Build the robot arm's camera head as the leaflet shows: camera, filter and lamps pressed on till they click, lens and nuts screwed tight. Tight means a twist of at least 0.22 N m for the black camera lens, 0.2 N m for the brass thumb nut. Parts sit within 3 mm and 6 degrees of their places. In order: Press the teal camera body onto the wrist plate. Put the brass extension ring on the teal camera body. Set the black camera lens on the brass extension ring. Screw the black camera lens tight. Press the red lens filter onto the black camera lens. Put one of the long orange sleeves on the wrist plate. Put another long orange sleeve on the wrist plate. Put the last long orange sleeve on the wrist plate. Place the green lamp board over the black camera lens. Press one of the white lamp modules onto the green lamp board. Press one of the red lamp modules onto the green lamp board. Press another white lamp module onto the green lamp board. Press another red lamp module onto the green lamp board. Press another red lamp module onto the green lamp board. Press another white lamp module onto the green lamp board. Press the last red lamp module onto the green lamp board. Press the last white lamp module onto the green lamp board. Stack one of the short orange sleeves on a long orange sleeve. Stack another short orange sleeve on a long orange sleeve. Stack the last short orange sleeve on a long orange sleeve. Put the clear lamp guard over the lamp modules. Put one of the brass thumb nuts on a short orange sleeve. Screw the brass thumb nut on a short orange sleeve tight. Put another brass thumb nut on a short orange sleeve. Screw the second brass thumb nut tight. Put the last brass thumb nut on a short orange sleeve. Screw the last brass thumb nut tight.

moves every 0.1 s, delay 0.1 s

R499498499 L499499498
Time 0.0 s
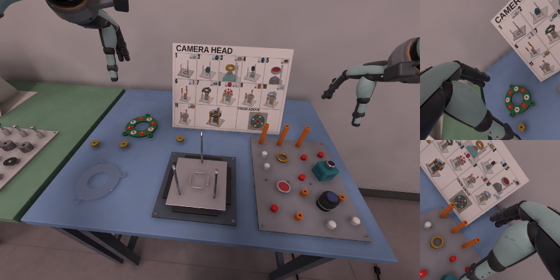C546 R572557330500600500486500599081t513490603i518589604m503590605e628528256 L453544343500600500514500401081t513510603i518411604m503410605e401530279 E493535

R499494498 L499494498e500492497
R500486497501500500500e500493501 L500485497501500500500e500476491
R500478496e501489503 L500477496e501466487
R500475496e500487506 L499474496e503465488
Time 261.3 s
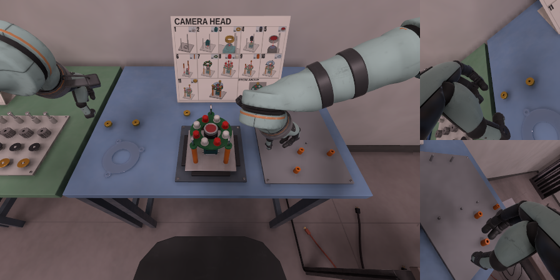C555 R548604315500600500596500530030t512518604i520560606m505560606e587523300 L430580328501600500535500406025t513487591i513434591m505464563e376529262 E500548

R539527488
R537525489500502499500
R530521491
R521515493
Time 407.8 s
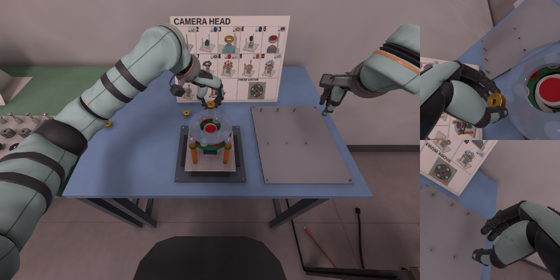C555 R572580329500600500534500594023t513522605i520557605m505557605e622516262 L501593345500600500406500465017t515476604i521446605m504447605e423578300 E500548

L499498498500509500500t501470486i497515494m500515493
L499498498500515500500t500475490i498513496m501513495
L499498498500511500500t500474489i498514495m501513494
Lt499471487i498516494m500515493
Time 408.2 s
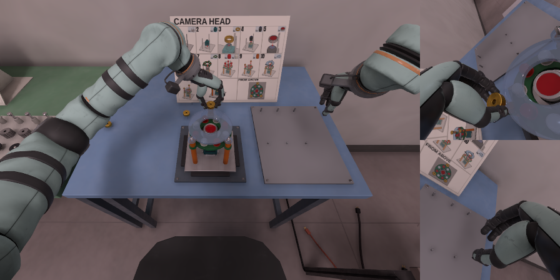C555 R572580329500600500534500594023t513522605i520557605m505557605e622516262 L501593345500600500402500478017t516476604i520445605m505447605e424577301 E500548

hold
Lt497471487
L499498498500501499500
L499498498500506499500
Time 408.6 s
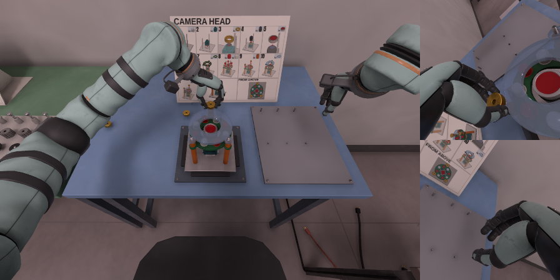C555 R572580329500600500534500594023t513522605i520557605m505557605e622516262 L501593345500600500402500480016t516475604i520446605m503447605e425577301 E500548

L499498498500510500500
L500498498500508500500
Lt496472487
hold
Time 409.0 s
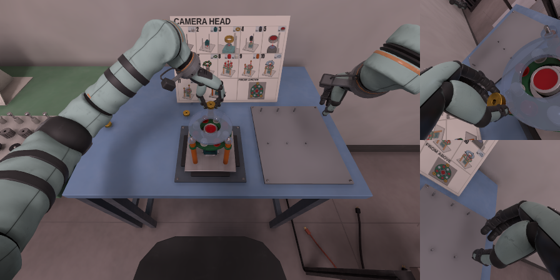C555 R572580329500600500534500594023t513522605i520557605m505557605e622516262 L501593345500600500401500490016t517475604i520446605m503448605e426577301 E500548

Lt494471487m502513494
L499498498500501500500
L499498498500505500500
L499499497500509500500e508501502
L499499497500507500500t493471487
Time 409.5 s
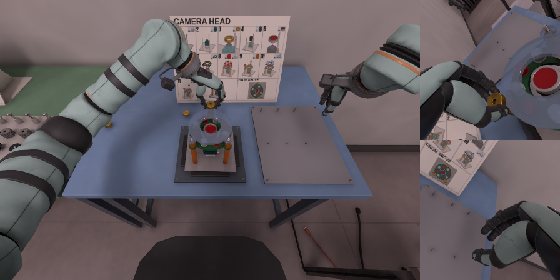C555 R572580329500600500534500594023t513522605i520557605m505557605e622516262 L501593345500600500400500492016t517475604i520446605m505447605e426576301 E500548

hold
L499498497
Lt492471487
L499498497500502501500
